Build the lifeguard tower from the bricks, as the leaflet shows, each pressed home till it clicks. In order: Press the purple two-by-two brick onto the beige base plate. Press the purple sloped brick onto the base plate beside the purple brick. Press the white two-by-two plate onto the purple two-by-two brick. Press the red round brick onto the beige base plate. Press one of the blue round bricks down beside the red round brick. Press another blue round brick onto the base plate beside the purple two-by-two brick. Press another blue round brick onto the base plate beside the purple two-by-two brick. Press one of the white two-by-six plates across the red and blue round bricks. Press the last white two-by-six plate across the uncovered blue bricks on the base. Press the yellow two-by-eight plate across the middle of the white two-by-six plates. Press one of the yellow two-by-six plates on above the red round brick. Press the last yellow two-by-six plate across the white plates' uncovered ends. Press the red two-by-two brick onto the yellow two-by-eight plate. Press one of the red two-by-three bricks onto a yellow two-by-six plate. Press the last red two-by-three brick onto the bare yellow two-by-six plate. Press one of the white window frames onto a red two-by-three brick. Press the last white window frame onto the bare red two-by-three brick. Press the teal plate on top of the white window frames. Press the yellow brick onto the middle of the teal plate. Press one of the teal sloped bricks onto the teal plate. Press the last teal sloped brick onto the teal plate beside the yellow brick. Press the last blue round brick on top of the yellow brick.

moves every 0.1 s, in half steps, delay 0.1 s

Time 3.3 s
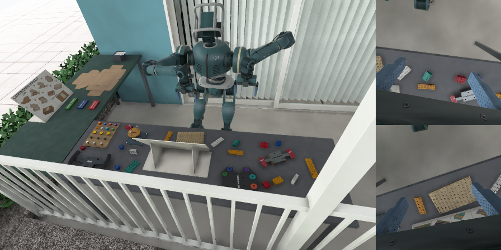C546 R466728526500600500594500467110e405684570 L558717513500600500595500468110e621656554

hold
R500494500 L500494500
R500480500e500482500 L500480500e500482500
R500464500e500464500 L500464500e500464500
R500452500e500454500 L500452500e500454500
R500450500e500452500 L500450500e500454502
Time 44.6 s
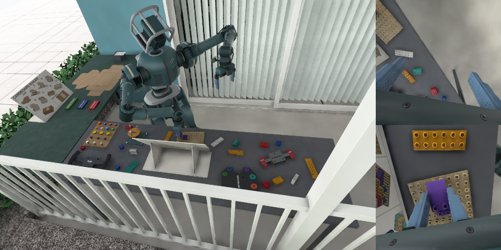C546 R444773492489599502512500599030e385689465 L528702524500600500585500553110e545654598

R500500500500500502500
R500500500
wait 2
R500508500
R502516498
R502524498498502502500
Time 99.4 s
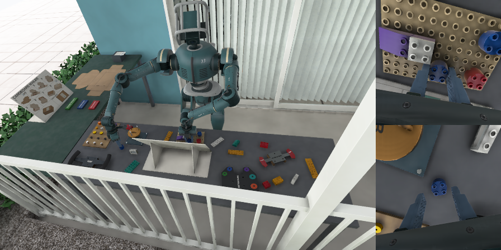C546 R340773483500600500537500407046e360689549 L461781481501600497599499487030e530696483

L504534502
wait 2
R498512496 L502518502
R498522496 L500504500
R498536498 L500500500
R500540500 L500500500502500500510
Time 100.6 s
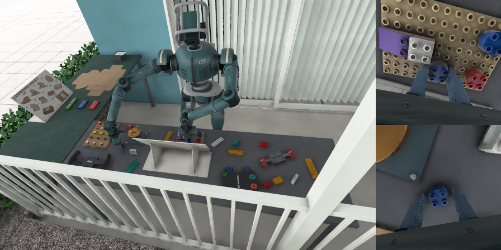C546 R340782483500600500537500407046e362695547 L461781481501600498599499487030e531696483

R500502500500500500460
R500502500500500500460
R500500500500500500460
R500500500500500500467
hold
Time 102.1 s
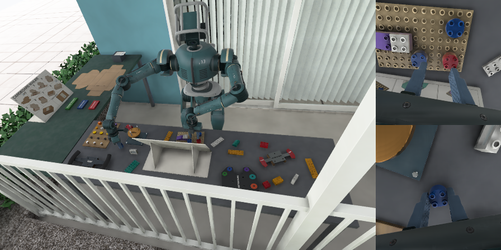C546 R340778483500600500536500407030e361693548 L474770479500600500595500469044e542688481

R512402500500510500500 L601490484500538500500
R524396503500510500500 L603492484502540500500
R540394504500510500500 L601490482500540500500
R560412508500510498500 L601492484500538498500
R582436511500510498500 L601490484500538498500
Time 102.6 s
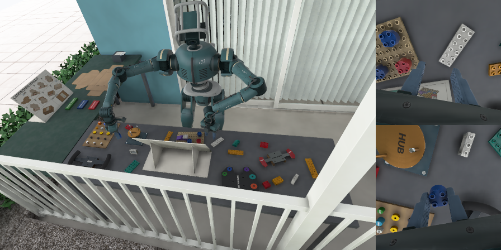C546 R346752483499600499527500404030e357681556 L500767475500600500578500437046e567683486

R600468512502510500500e497476514 L597490484500536500500e580486543
R610498512502510500500 L593492484498536500500
R612518512502512500500 L575494487498530500500
R612526514500512498500 L550496492500520498500
R612526514500510498500 L526498495500510498500
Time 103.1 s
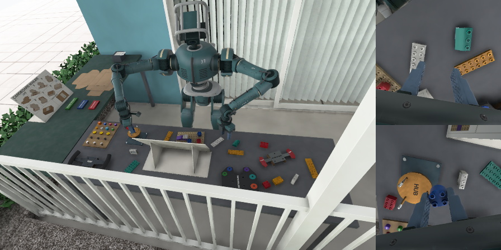C546 R377749487499600500517500401030e357676558 L524764471500600500555500416046e589681498

R608524512500510500500e513496469 L510500498
R612524512500510500500e518496461
R610524512500512500500e522498455 L500500500
R612526514500512498500e526502451
R612526512500510498500e534504441
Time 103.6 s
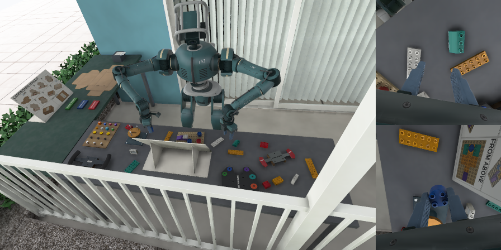C546 R403755490499600500508500400030e360676550 L525764471500600500554499416046e589681499

R610524512500510500500e541506438
R612524512500512500500e549506434
R610524514500512500500
R608524512500510498500
R612524512500510498500
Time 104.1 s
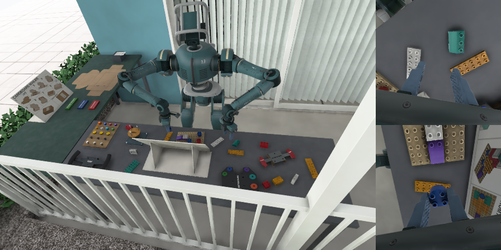C546 R432761494499600500499500400030e372677533 L525764471500600500554499416046e590682499

R610526512500512500500
R604528512498510500500
R594532510498510500500
R570534509500508498500
R540534504500506498500
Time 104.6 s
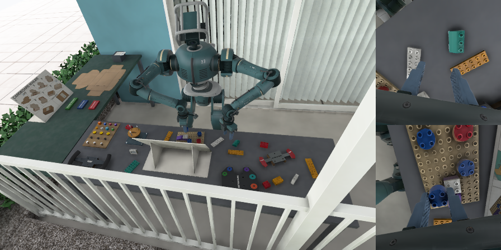C546 R460769497499600500489500401030e391684517 L525764471501600500554499416046e590681499

R516524501
R504512500
hold
hold
hold
R500506500
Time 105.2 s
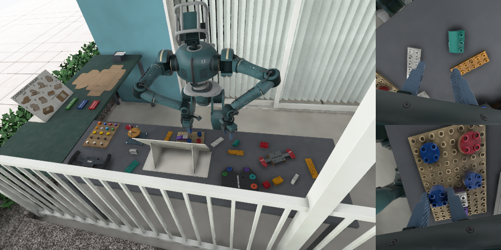C546 R463773497500600500488500401030e396688515 L525764471500600500554499416046e590682499

R502514498
R502524498500498502500
R502526496e514508495
R502522498
R500516500
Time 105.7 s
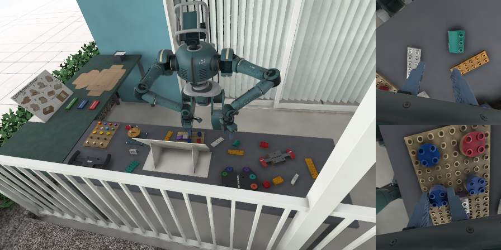C546 R464778497499600500489500401030e398690514 L525764471500600500554499416046e590681499

R500512500
R500508500
R500510500
R500512500
R500518502
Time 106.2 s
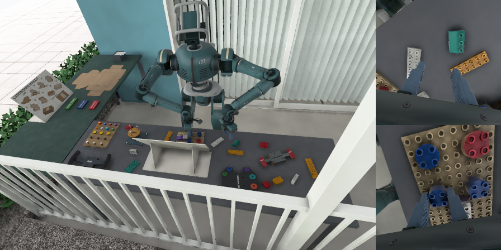C546 R464780497499600500488500401030e399691514 L525764471500600500554499416046e589681499

R500520502
R500524502
R500528504
R500532504
hold
hold
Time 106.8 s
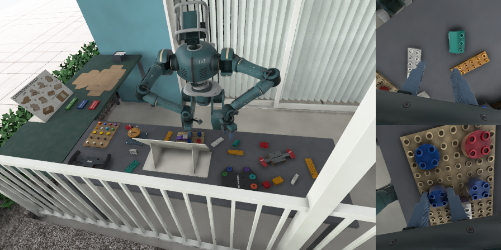C546 R464781497499600500488500401030e399692514 L525764471500600499554499416046e589681499

R500516502
R500502500
R500500500
R500500500502500500510
R500500502502500500509
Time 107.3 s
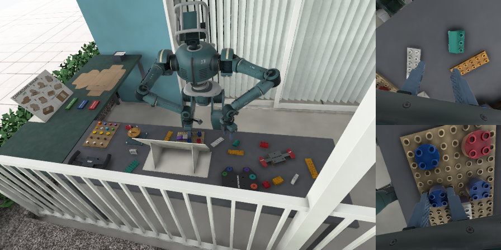C546 R464781497499600500488500401030e399692514 L525764471500600500554499416046e589681499

hold
hold
R500498500
R500486498
R500474498
R500466500498504500500
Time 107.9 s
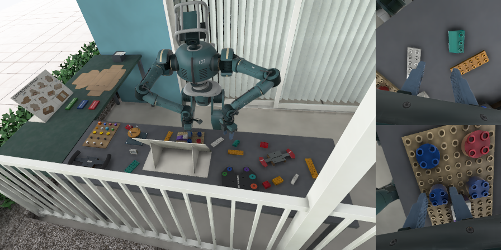C546 R464779497499600501488500401039e399691514 L525764471500600500554499416046e589681499

R496462502500508500500
R480452503500516500500
R464442507500524500540
R448436510500530500540
R433434513500534500540
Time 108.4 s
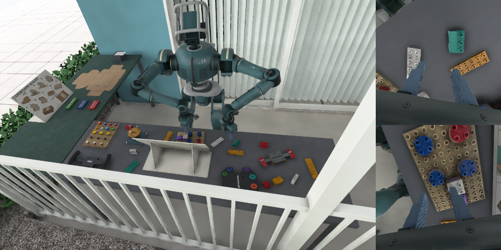C546 R458766498499600500475500403043e393684516 L525764471500600500554499416046e589681499

R427434515500538500540e430452551
R425438515500538500540
R431442513500534500540
R439448512500530500536
R456462508500522500500
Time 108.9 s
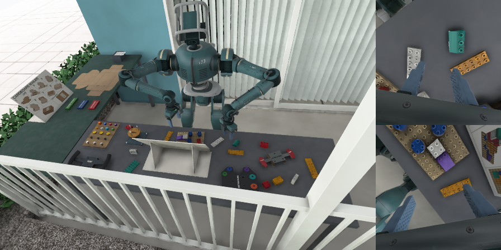C546 R440750501500600500445500416088e375674530 L525764471500600500554500416046e589681499

R474478505502514500500
R488490502
hold
hold
hold
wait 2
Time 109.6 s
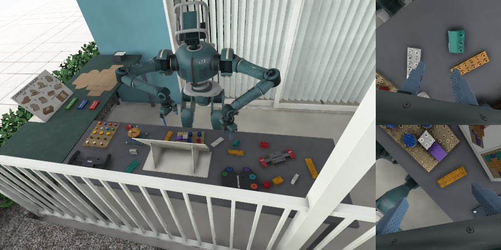C546 R435745502500600500438500422110e370671536 L525764471500600500554499416046e589681499

B500502499
B501505498
B502509496
B503513494
B504517492
B505520491
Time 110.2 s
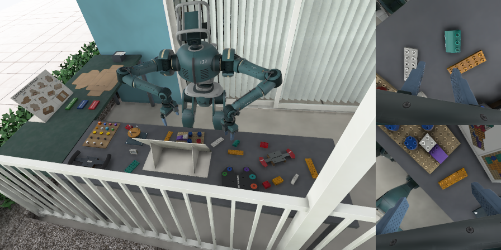C546 R437746501500600500437500422110e373671536 L527764469501600500553499415046e592681496

B505523490
B505527488
B506530487
B507532486
B508534485
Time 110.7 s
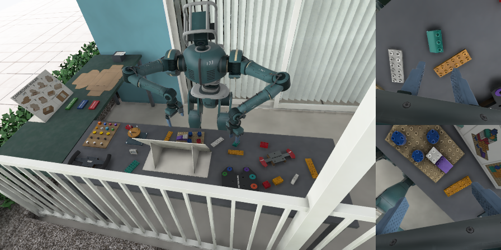C546 R446745498500600500434500425110e383671535 L534764462500600500549499413046e600681486

B508536484
B508537483
B508538483
B509539482
B509539483
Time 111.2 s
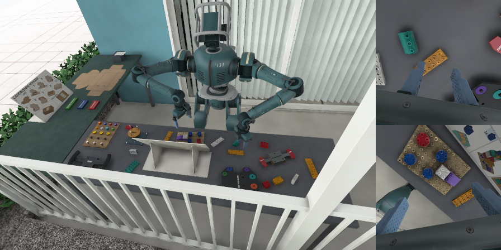C546 R459745491500600500429500429110e401671532 L545764449500600500543499410046e614681467

B509539483
B508539483
B508538482
B508537483
B508536484
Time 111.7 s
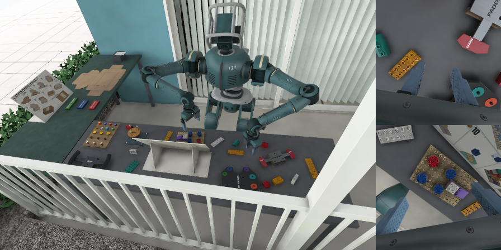C546 R471745484500600500425500434110e414671529 L555764437500600500538500408046e623681454

B508533486
B507531486
B506529487
B505526488
B505523490
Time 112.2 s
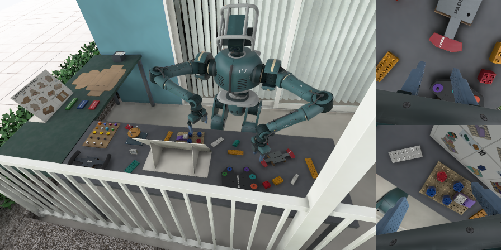C546 R482746477500600500422500438110e427671525 L563764426500600500533499406046e632681438

B504519491
B504516493
B503512495
B502509496
B501505498
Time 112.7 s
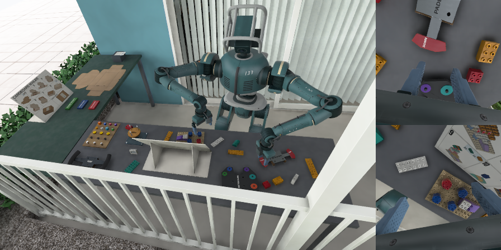C546 R487745473500600500420500440110e434671522 L567764419500600500530499405046e636681430

hold
hold
hold
hold
hold
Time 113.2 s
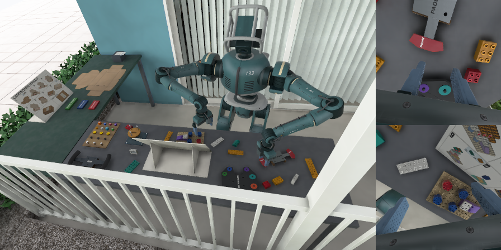C546 R488746472500600500420500440110e435671522 L567764418500600500530499405046e637681429

R508510500 L510502498
R518522503 L526502497
R534544507 L550504494
R548562508 L571506489
R560576510 L589508486
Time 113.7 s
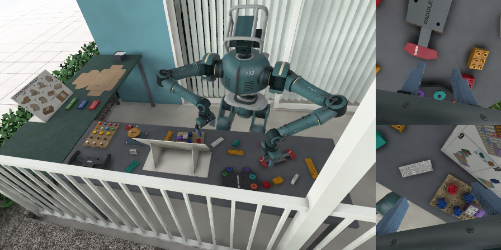C546 R495754473500600501420500441110e437676516 L577765417500600500530500405046e645682433

R566582511 L599510484
R560582510 L603510480
R546576508e532546457 L601510472
R528556505e523532473 L594510460500500500500e546506546
R512538502 L588508447e531502531
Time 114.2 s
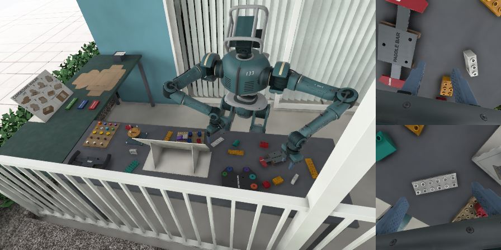C546 R508773476500600501420500440110e444686505 L600767411500600500530500405046e661685445

R504518500 L581508437e515500517
R500506500 L573508427e502500502
L567508421e490498488
L565508419e483498479
L563508418e475498473
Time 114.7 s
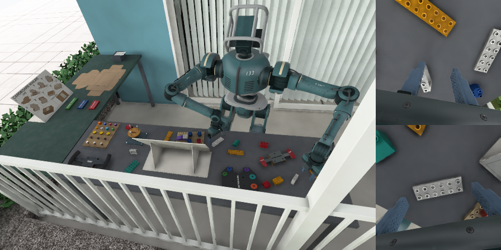C546 R509776476500600500420500440110e446689503 L621770393500600501530501405046e664685448

L563508418
L557516426498500500500
L547522436
L532526459
L515524481
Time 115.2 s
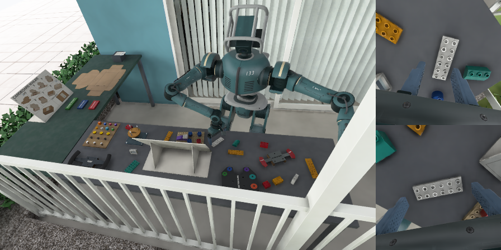C546 R509776476500600500420500440110e446689503 L635774374499600500530501405046e655686440

L506514494
L500504498
hold
hold
hold
hold
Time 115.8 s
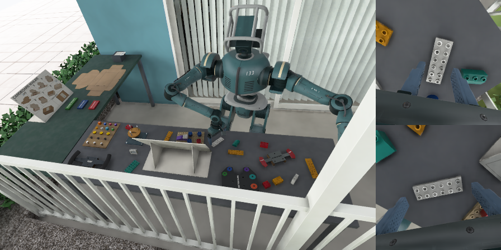C546 R509776476500600500420500440110e446689503 L636776373500600500530500405046e653688438

R500508500 L500508500
R500516502 L500516500
R500528502 L500528500500502500500
R500534502 L498532500
R502530502 L498528500
R500520500 L500520500
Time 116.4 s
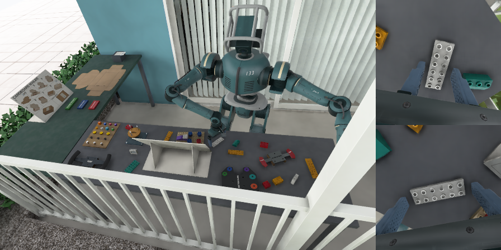C546 R509781476500600500420500440110e447692503 L636781373500600500529500404046e651690437

hold
R500502500
hold
R500500500500500500460 L500500500500500498460
R500500500500500500460 L500500500500500498460
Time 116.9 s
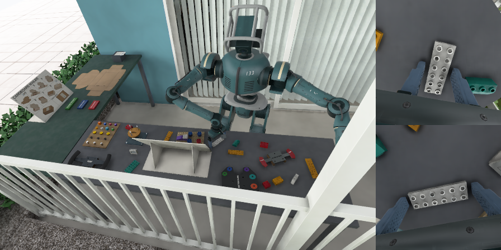C546 R509784476500600500420500440110e447694502 L636784373500600500529500404046e650691437

R500500500500500500460 L498500500500500500460
R500500500500500500460 L500500500500500500467
R500500500500500500490
R500500500500500500490
R500496500500500500490 L500496500
R500486500 L500486500
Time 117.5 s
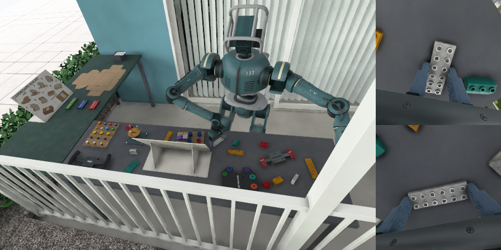C546 R509784476500600500420500440095e447694502 L636784373500600500529500404031e650691437

R494474502500494500500 L496476504500494500500
R482466505500484500500 L488466510500484502500
R462462508500474500500 L475462519500474502500e522476513
R439466512500468500500e462456547 L463462533500468500500e523474515
R425470515500464500500 L452464542502462500500
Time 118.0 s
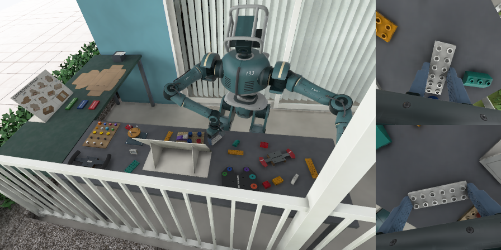C546 R505777477500600500426500432095e443689506 L633777375500600500539500408031e654688439

R419474517500462500500 L448468546502462500500
R419478517500462500500 L446472546502462500500
R419478517500462500500 L444474546502462500500
R417478517500460502500 L446474544500462500500
R419478517500462502500 L452476540500464500500
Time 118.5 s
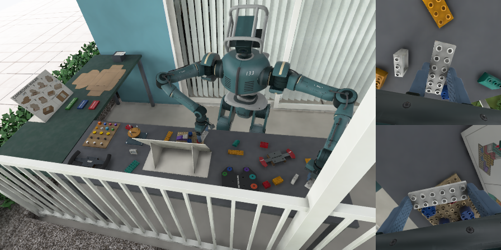C546 R484770481501600500453500412095e433680524 L620769386500600500568500426031e659684444

R423480517502464500500e479502577 L463480533502472502500
R429482515502466500500e483506571 L475488523502480502500
R441486512500470500500e492498550 L485494513
R460488506500480502500 L494496504500496500500
R478494503500490502500
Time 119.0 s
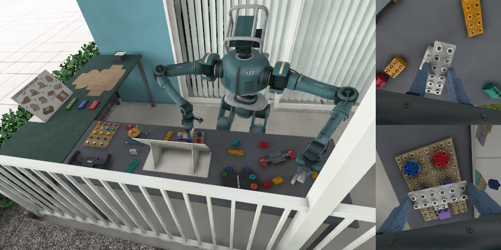C546 R465765485501600500483500401095e428678543 L611764394500600500582500443031e661683445

R492498502500496500500 L500502500
hold
L500500500
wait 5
B500499500
B499495500
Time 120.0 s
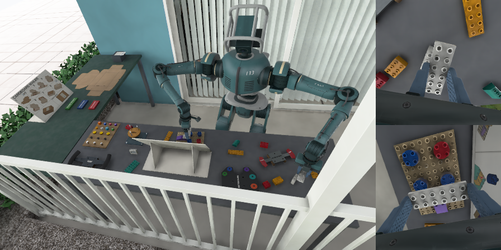C546 R462764486500600500488500401095e427678545 L611764394500600500582500443031e660683445

B499489500
R500502500 B498483500
B498478500
R500500500 B497474500
B497470500
